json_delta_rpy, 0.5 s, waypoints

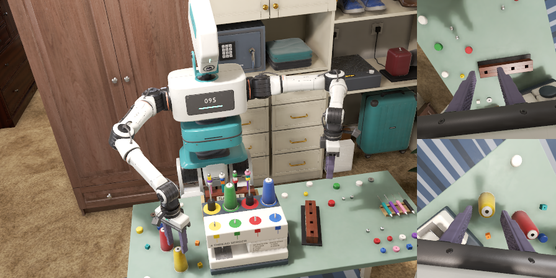R 573 -204 125, 0 0 -100, -71 -70 0, 61. L 404 434 238, 0 -1 -100, 96 -28 0, 46. Base. Camera 1663 -105 1270, -84 5 -54, 11 99 -9

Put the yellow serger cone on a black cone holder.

{"right": {"position": {"x": 0.1, "y": -0.2, "z": -0.1}}, "left": {"position": {"x": -4.0, "y": 13.8, "z": -6.9}, "rotation": {"roll": 0.4, "pitch": -0.3, "yaw": 0.9}}}
